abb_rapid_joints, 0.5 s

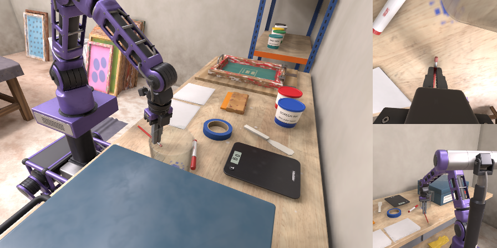R joints 20 25 13 105 -3 59 19, 454 -63 28, -14 7 -99, -44 -90 0, 5. Torso joints 52. Camera 763 -552 493, -31 76 -57, 91 41 5
MoveAbsJ [19.9,25.2,12.6,104.9,-2.8,59.3,19.5], vmax, fine, tool0;
g_MoveTo 5.4;
Set_torso [51.6];

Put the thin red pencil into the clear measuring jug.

MoveAbsJ [15.2,9.3,9.7,106.7,-9.9,52.8,32.9], vmax, fine, tool0;
g_MoveTo 0.0;
